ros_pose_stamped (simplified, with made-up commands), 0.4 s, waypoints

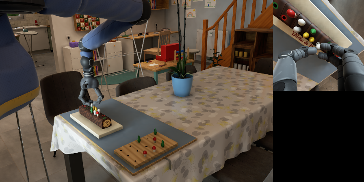R 750 33 115, 1 0 -100, -11 99 0, 4, tips 0 -16 159, 15 13 161, -15 8 159. Camera -398 -737 670, 87 36 -34, 37 -93 -4
pose: {position: {x: 0.7503, y: 0.0329, z: 0.1150}, orientation: {x: -0.053, y: 0.999, z: -0.001, w: 0.003}}
gripper: {position: 0.0040}
thumb: {thumb_x: 0.0000, thumb_y: -0.0156, thumb_z: 0.1591}
index: {index_x: 0.0152, index_y: 0.0132, index_z: 0.1608}
middle: {middle_x: -0.0152, middle_y: 0.0084, middle_z: 0.1590}

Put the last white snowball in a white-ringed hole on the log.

pose: {position: {x: 0.7499, y: 0.0325, z: 0.1038}, orientation: {x: -0.054, y: 0.999, z: 0.000, w: 0.003}}
gripper: {position: 0.0000}
thumb: {thumb_x: 0.0000, thumb_y: -0.0125, thumb_z: 0.1567}
index: {index_x: 0.0152, index_y: 0.0096, index_z: 0.1593}
middle: {middle_x: -0.0152, middle_y: 0.0086, middle_z: 0.1591}
